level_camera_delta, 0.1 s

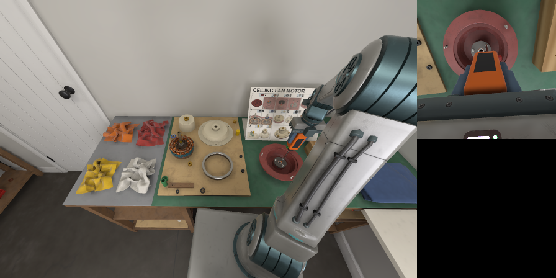R 387 524 429, 0 100 0, 100 0 -5, 42. Base. Camera 717, 0 77 64, 100 0 0

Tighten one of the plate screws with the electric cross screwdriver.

R500505500500500500490 B500500500
